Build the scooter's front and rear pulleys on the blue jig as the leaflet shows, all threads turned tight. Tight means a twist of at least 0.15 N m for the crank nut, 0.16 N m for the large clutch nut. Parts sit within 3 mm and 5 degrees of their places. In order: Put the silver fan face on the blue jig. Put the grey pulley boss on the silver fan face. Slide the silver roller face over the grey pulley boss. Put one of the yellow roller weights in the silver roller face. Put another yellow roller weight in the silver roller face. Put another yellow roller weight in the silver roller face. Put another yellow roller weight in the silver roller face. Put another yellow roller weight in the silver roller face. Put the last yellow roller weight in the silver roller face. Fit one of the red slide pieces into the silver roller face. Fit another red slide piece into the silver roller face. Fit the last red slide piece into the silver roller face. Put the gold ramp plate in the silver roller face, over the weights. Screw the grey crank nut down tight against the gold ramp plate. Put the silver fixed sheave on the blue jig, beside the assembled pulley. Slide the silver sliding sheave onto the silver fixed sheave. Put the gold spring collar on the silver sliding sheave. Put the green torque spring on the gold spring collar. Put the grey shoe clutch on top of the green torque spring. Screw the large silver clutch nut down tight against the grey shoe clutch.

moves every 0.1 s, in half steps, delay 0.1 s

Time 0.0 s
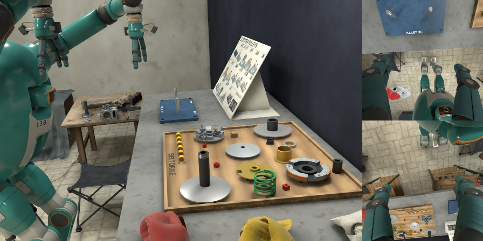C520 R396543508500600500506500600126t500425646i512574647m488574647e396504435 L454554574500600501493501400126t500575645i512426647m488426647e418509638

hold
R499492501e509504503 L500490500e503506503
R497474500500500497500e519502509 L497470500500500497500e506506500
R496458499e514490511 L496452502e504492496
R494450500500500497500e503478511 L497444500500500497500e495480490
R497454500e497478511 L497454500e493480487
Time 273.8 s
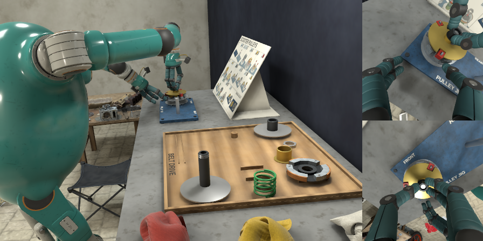C520 R486588603500600498450499414010t500486645i512512647m488514647e480532530 L468602604567572521552476418080t500549645i512452647m488452647e369548636

R494500503501504501500
R494500503501508501500
R494500503501510501500
R494500503503512500500
R494500503503514500500
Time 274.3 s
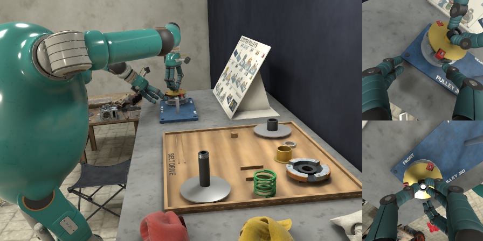C520 R486588603500600498446498416010t500486645i512512647m488514647e480532530 L468602604567572521552476418080t500549645i512452647m488452647e369548636

R494500503501514501500
R494500503501514501500
R493500504503516500500
R494500503503516500500
R494500503501514501500
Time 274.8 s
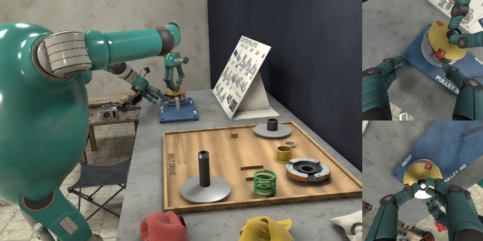C520 R486588603501600498436499423010t500486645i512513647m488513646e480532530 L468601604567572521552476418080t500549645i512452647m488452647e369548636

R494500503501514501500
R496500504501514501500
R497502503503514500500i500475487m500477488
R496500502503514500500i500474487m500481491
R497500503501512501500
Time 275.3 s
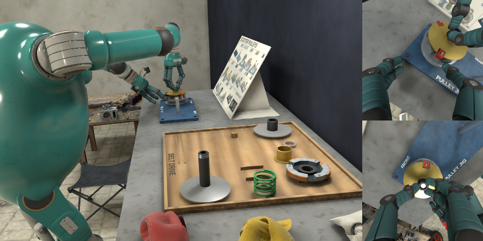C520 R486588604501600499428500431008t500486645i512514647m488510645e480532530 L468601604567572521552476418080t500549645i512452647m488452647e369548636

R497500503501510501500
hold
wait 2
Rt500516492i500485494m500490496
R497498503t500499500i500499500m500499500 L503502503
R499478501t500499500i500502500m500501500 L496496499
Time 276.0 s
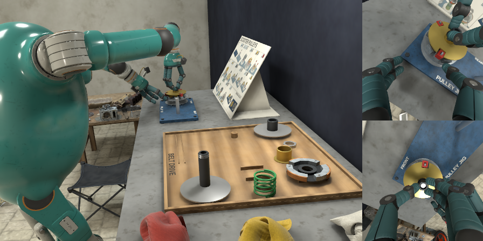C520 R486588604501600498425499434009t500486645i512514647m488510645e480532530 L468601604567572521552476418080t500549645i512452647m488452647e369548636

R500458497t500498500i500503500m500503500 L484486491
R502454477501498501500t500497500i500504500m500505500 L475476479
R503464453500492500500t500489501i500511500m500513501 L472472474t500501500
R509480426500488500500t500487500i500513499m500516501e556506429 L472472477
R510494405499486501500t500489500m500514501 L471468484
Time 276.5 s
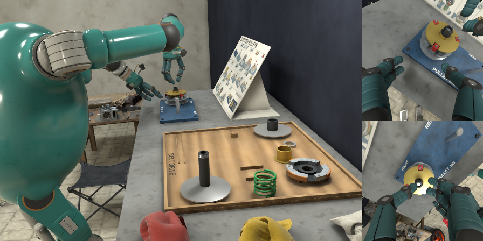C520 R486579597501600499427500431024t500478646i512521647m488518646e485528524 L462596600566572522553476418078t500548646i512452647m488452647e368547637

R511502395499486501500 L469454490496500510500
R510504396499486501500 L463440495492498520500
R510502396499486501500 L469428509489498526500
R510502396499486501500 L478426520488498530500
R510502399499486501500 L484426526488498530500
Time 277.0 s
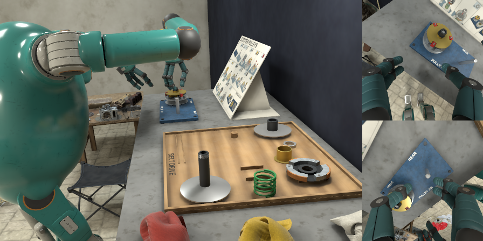C520 R489579568501600499437500422042t500470645i512529646m488529646e500531498 L453581600554582518557480420079t500548646i512452647m488452647e366534639

R511504398499486501500 L485426527488498530500e503432497
R511502398499486501500 L484426529487498531500
R511500398499486501500 L484426529487498531500
R511496398500486500500 L484428529488498530500
R510496399500484500500 L484428529490498531500
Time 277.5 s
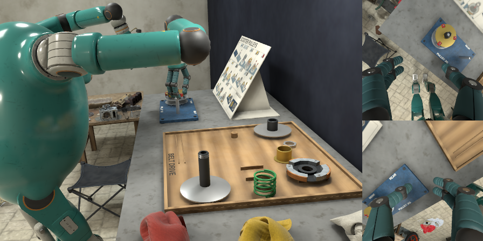C520 R492579540500600500448500414042t500470645i512530646m488529646e504529469 L448561608528596509563489423079t500549646i512452647m488452647e366517638

R511498401499484501500 L485428527490498531500
R511498398499486501500 L485432527491498530500
R511496398500486500500 L488440524492498526500e525456479
R513496399500486500500 L491452519495498520500e516454480
R511496398499486501500 L492472512497500511500e508472488
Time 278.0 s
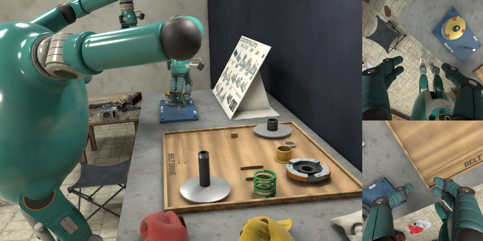C520 R495578511500600500461500408042t500470645i512530646m488529646e497521439 L444542615501600501566500425079t500549646i512452647m488452647e373506634

R511496398499486501500 Le503492497
R511496398500486500500
R513496396500486500500
R513496396500486500500
R513494396500486500500e411436463
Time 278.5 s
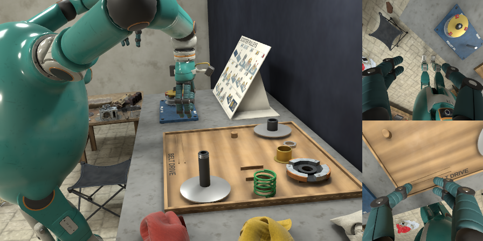C520 R498578483499600500474500404042t500470645i512530646m488529646e475501416 L443540616498600500566502425079t500549646i512452647m488452647e374502632

R511492398500486500500e416450470
R513490399500486500500
R513492396497486500500
R513490396499484499500
R510492396500484500500
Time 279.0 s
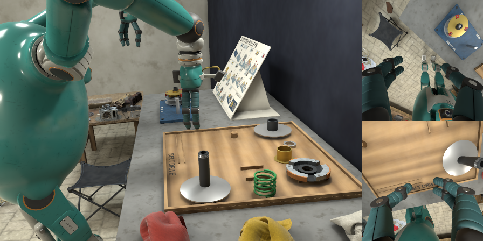C520 R502576454499600500486500401042t500470645i512530646m488529646e452487409 L443540616498600500566502425079t500549646i512452647m488452647e374502632

R510492396500486500500
R510494399497486500500
R510500408497486500500
R508510430499488499500e486510489
R506520456499492499500
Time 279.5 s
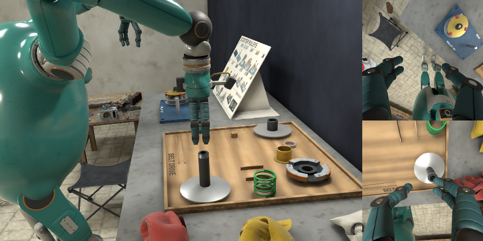C520 R504575428499600501499501400042t500470645i512530646m488529646e440485406 L443540616498600500566502425079t500549646i512452647m488452647e374502632

R502522480
R500518494499498501500
R500510500
hold
hold
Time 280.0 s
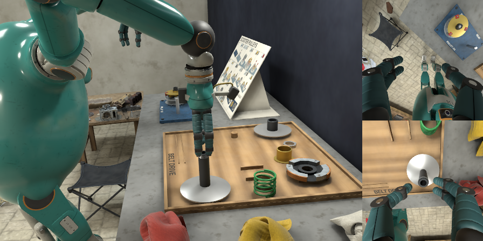C520 R505579424499600500503500400042t500470645i512530646m488529646e441486405 L443540616498600500566502425079t500549646i512452647m488452647e374502632

hold
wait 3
R501514501t500505500i500495500m500495500
R503528503
R501530501501500499500t500505500
R500526500t500505500i500496500m500495500
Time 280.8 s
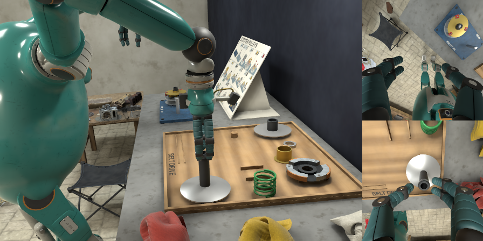C520 R505583424499600500503500400034t500474645i512526646m488525646e443487405 L443540616498600500566502425079t500549646i512452647m488452647e374502632

R500520500t500505500i500496500m500495500
R501512501t500505500i500496500
R500506500t500505500i500496500m500495500
Rt500505500i500496500m500495500
Rt500505500i500496500m500495500
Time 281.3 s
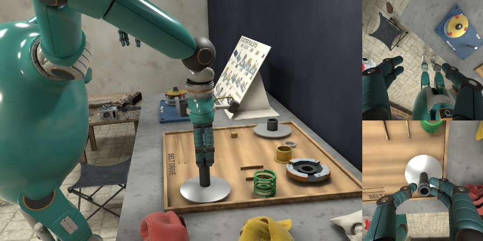C520 R505587424499600501502501400022t500481645i512521646m488519647e445488406 L443540616498600500566502425079t500549646i512452647m488452647e374502632

Rt500505500i500496500m500501500
Rt500499500i500496500m500501500
Rt500506498i500496499m500494498
Rt500517492i500487495m500483494
Rt500520490i500486494m500482493
Rt500521490i500485494m500483493
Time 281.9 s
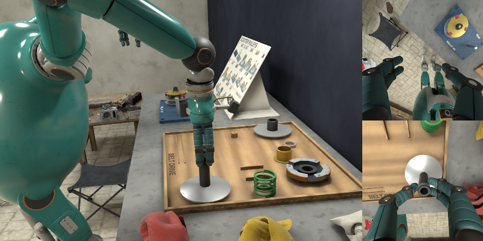C520 R505587424499600501502501400016t500484645i512517646m488517646e445488406 L443540616498600500566502425079t500549646i512452647m488452647e374502632

Rt500522489i500485494m500482493
Ri500484494
Ri500484493m500481492
R501496499t500523488i500483493
R500476500t500524488m500480492
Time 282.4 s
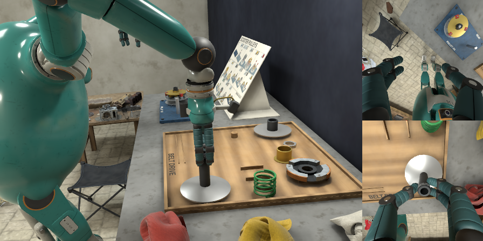C520 R505587424499600501502501400014t500485645i512516646m488516646e445488406 L443540616498600500566502425079t500549646i512452647m488452647e374502632

R499456507t500524487i500482492
R495452534500498500500t500527485i500480491m500477490
R492458567t500529483i500478490m500476489
R490474589500496500500e513502504
R487486604e530510503
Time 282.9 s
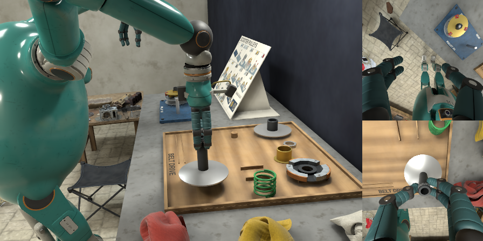C520 R504578431499600500503500400014t500485644i512516646m488516646e442486406 L443540616498600500566502425079t500549646i512452647m488452647e374502632

R487492609501496501500t500528484
R487492609501496501500
R486492608
R486490608500496500500
R486488608
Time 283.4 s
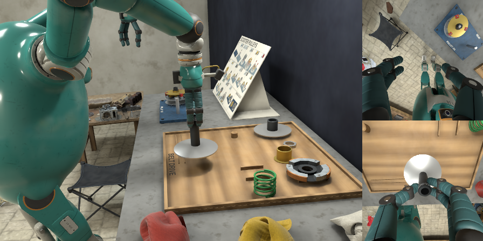C520 R501576461499600500507500400013t500486644i512516646m488516646e455489409 L443540616498600500566502425079t500549646i512452647m488452647e374502632

R486486608503496500500 L500500500
R486484605
R485484607500498500500
R486484608500496500500
R486484608500496500500e590568582
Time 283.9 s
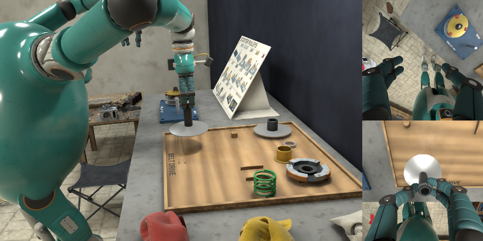C520 R497572490500600500510500401013t500486644i512516646m488516646e478504418 L443540616498600500566502425079t500549646i512452647m488452647e374502632

R486484608500496500500
R486484608
R485484607500496500500
R486484605500496500500
R486482605501496499500
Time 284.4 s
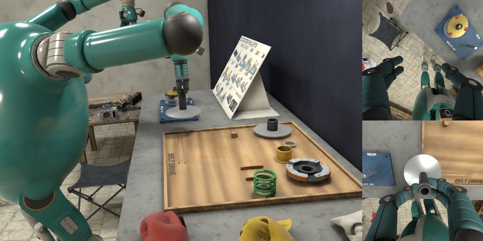C520 R493568520500600499514499401013t500486644i512516646m488516646e499520446 L443540616498600500566502425079t500549646i512452647m488452647e374502632

R485480607501496499500
R486480608e507500612
R487480606501496501500e497478605
R487482604e489476599
R487486598501496499500e484486595
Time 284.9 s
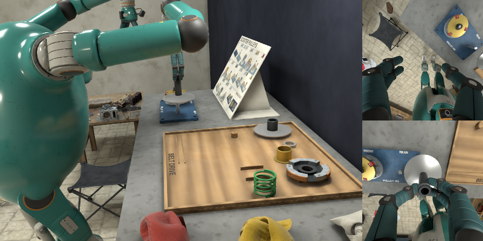C520 R490564550500600499518499402013t500486644i512516646m488516646e504521478 L443540616498600500566502425079t500549646i512452647m488452647e374502632

R489498578
R493514551
R499516524
R500516506
R500508497500498500500
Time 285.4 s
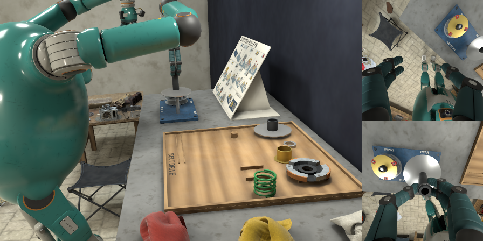C520 R488565568501600500519499402013t500486644i512516646m488516646e500521495 L443540616498600500566502425079t500549646i512452647m488452647e374502632

R499500499
hold
hold
hold
hold
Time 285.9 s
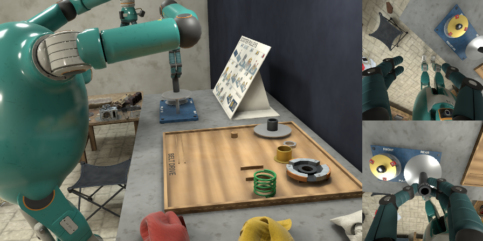C520 R488567568501600499520499402013t500486644i512516646m488516646e500522495 L443540616498600500566502425079t500549646i512452647m488452647e374502632

hold
R499504501496500502500
R500512503493500502500
R501514501494500503500
R500512500
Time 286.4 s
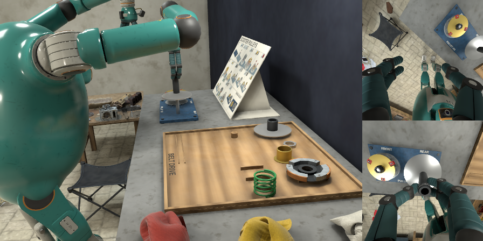C520 R488568568500600497520497402013t500486644i512516646m488516646e500522497 L443540616498600500566502425079t500549646i512452647m488452647e374502632

hold
R499500499
R500498500
Rt500527485i500477489m500475488
hold
R500500500
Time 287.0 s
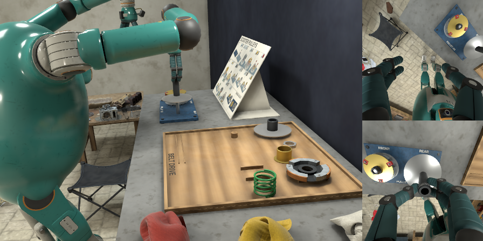C520 R488571568499600496520496402013t500486644i512516646m488516646e500524497 L443540616498600500566502425079t500549646i512452647m488452647e374502632

R500516500
R499532499
R499544499
R500544500
R500538500
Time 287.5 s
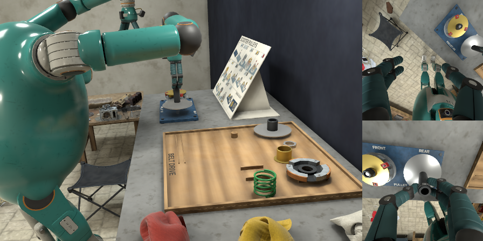C520 R488580568499600496520496402013t500486644i512516646m488516646e500529496 L443540616498600500566502425079t500549646i512452647m488452647e374502632

R500526500
R500518500
R500510500
hold
hold
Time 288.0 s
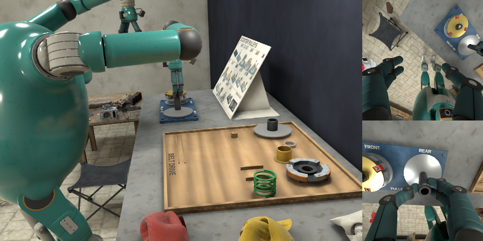C520 R488585568499600496520496402013t500486644i512516646m488516646e500531496 L443540616498600500566502425079t500549646i512452647m488452647e374502632

Rt500525487i500479491m500478490
Rt500512495i500490496m500489496
R500476500t500499500i500501500m500501500
R501452499t500498500i500502500m500502500
R507438496t500498500i500503500m500503500
R517446485t500497500i500503500m500503500
R541474465t500488500i500511500m500510500
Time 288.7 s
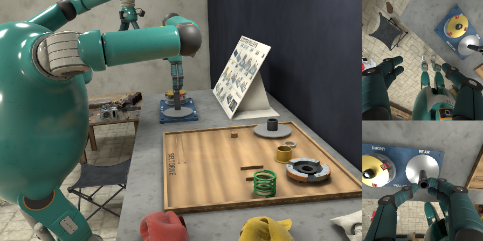C520 R489577568499600496520496402018t500483645i512518646m488518646e500527496 L443540616498600500566502425079t500549646i512452647m488452647e374502632

R568498446t500483500i500515500m500515500
R580514436501500499500t500486500
R582518434
R582520434
R583520435t500498501i500501501
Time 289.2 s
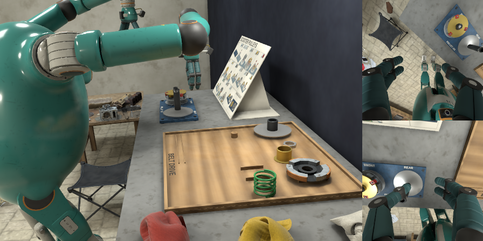C520 R506576553499600497520497402049t500466645i512533646m488533647e504526481 L443540616498600500566502425079t500549646i512452647m488452647e374502632

R584520434501500499500
R584520434
R583520435
R583520435500500500500
R583516435
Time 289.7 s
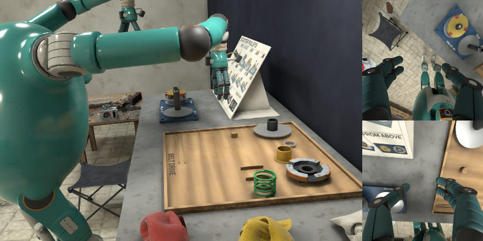C520 R529581535499600498520498402053t500464646i512534647m488534647e504527466 L443540616498600500566502425079t500549646i512452647m488452647e374502632

R583516433501500499500
R583512433
R584510434501500499500
R583510435
R576514437
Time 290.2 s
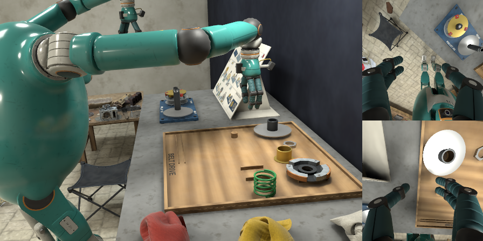C520 R552585517499600499520499402053t500464646i512534647m488534647e504528461 L443540616498600500566502425079t500549646i512452647m488452647e374502632

R558522453500500497500
R535528472
R517526488
R506520497
R500512500
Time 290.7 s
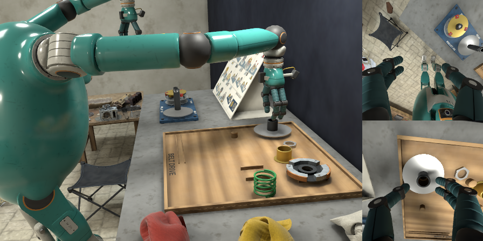C520 R566591506499600500520500402053t500464646i512534647m488534647e504531465 L443540616498600500566502425079t500549646i512452647m488452647e374502632

hold
hold
hold
hold
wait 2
R501512501501500501500t500506500i500494500m500495500
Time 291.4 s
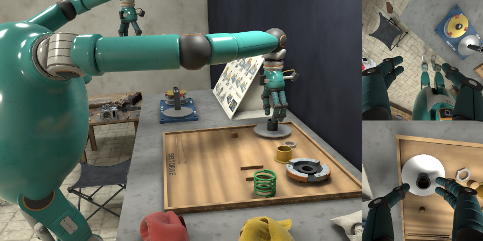C520 R566593506500600499520499402053t500464646i512534647m488534647e504532464 L443540616498600500566502425079t500549646i512452647m488452647e374502632

R501526501
R500526503t500506500m500495500
R500518500t500506500i500494500m500495500
Rt500506500i500494500m500495500
R500504500t500506500i500494500m500495500
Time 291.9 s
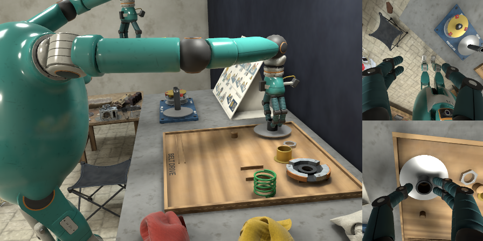C520 R566598506499600500520500402038t500472646i512527647m488528647e504534465 L443540616498600500566502425079t500549646i512452647m488452647e374502632

Rt500506500i500494500m500495500
R500500500t500506500i500494500m500495500
Rt500506500i500499500m500495500
Rt500507498i500495498m500496499
Rt500519492i500485495m500487496
Rt500528485i500476490m500478491
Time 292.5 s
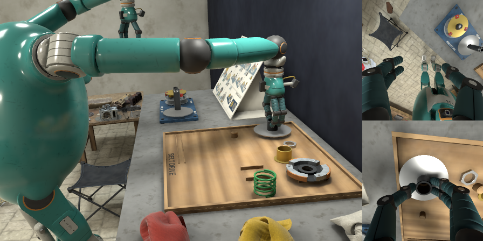C520 R566598506499600500520500402026t500479646i512522647m488523647e504535465 L443540616498600500566502425079t500549646i512452647m488452647e374502632

Rt500523489i500480493m500482494
Rt500523489i500479492m500481493
Rt500522490
hold
R500494500
R500476500
R497454503t500524489i500478492m500480493
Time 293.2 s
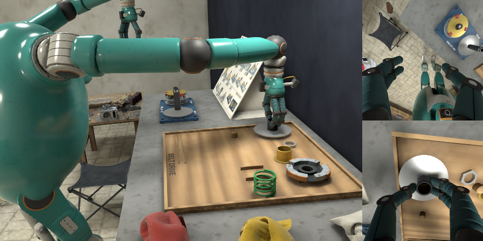C520 R566598506499600500520500402024t500481645i512522647m488522646e504535465 L443540616498600500566502425079t500549646i512452647m488452647e374502632

R482444516t500527487i500476491m500478492
R461448529t500530485i500473489m500475490
R442458547t500531483i500472488m500474489
R428470559
R420476564t500531484
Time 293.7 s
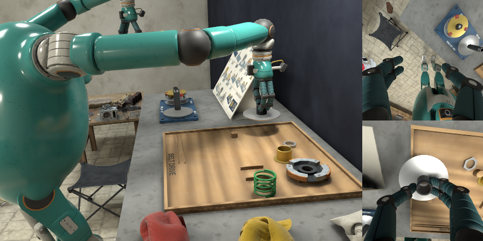C520 R556585514500600500520500402024t500481645i512521647m488522646e504529461 L443540616498600500566502425079t500549646i512452647m488452647e374502632

R418476563e500484503
R418474563
R421472563
R421470563499500501500
R421468560
